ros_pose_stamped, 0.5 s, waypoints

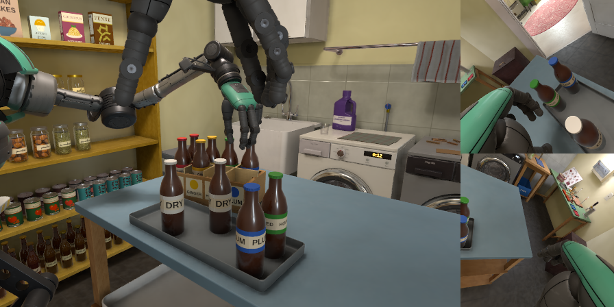R 400 -300 356, 0 0 -100, 100 0 0, 96, tips 15 -12 123, 21 106 124, 4 106 125, -13 107 122, -28 104 102. L 554 113 221, 0 0 -100, -33 94 0, 43, tips 15 -18 124, 23 -76 126, 6 -76 125, -10 -40 66, -21 -39 60. Base. Camera 359 -559 368, 25 94 -25, 97 -25 1
right_pose: {position: {x: 0.3995, y: -0.2999, z: 0.3556}, orientation: {x: -0.708, y: -0.707, z: 0.000, w: 0.000}}
right_gripper: {position: 0.0960}
right_thumb: {thumb_x: 0.0150, thumb_y: -0.0120, thumb_z: 0.1231}
right_index: {index_x: 0.0211, index_y: 0.1056, index_z: 0.1242}
right_middle: {middle_x: 0.0040, middle_y: 0.1063, middle_z: 0.1253}
right_ring: {ring_x: -0.0125, ring_y: 0.1067, ring_z: 0.1216}
right_little: {little_x: -0.0281, little_y: 0.1044, little_z: 0.1022}
left_pose: {position: {x: 0.5542, y: 0.1133, z: 0.2209}, orientation: {x: -0.168, y: 0.986, z: -0.002, w: 0.001}}
left_gripper: {position: 0.0431}
left_thumb: {thumb_x: 0.0151, thumb_y: -0.0177, thumb_z: 0.1240}
left_index: {index_x: 0.0232, index_y: -0.0758, index_z: 0.1257}
left_middle: {middle_x: 0.0064, middle_y: -0.0758, middle_z: 0.1251}
left_ring: {ring_x: -0.0101, ring_y: -0.0399, ring_z: 0.0658}
left_little: {little_x: -0.0211, little_y: -0.0387, little_z: 0.0597}
base: {forward: 0.0000, left: 0.0000, turn_left: 0.000}

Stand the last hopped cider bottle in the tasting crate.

left_pose: {position: {x: 0.5955, y: -0.0236, z: 0.2098}, orientation: {x: -0.207, y: 0.978, z: -0.006, w: 0.005}}
left_gripper: {position: 0.0435}
left_thumb: {thumb_x: 0.0152, thumb_y: -0.0175, thumb_z: 0.1240}
left_index: {index_x: 0.0232, index_y: -0.0757, index_z: 0.1257}
left_middle: {middle_x: 0.0059, middle_y: -0.0761, middle_z: 0.1252}
left_ring: {ring_x: -0.0102, ring_y: -0.0399, ring_z: 0.0657}
left_little: {little_x: -0.0207, little_y: -0.0386, little_z: 0.0598}
base: {forward: 0.0002, left: 0.0001, turn_left: 0.000}
